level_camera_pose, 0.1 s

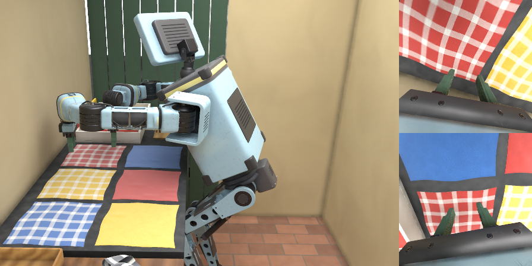R -376 684 1617, -2 100 0, 17 0 -98, 51. L -559 697 1577, 1 100 0, 16 0 -99, 51. Base. Camera 1569, 1 36 93, 100 -3 0
R406671654498600500517500402051 L360674644501600500516500401051 B500500500

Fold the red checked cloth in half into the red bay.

L360674644500600501516500401051 B490522443
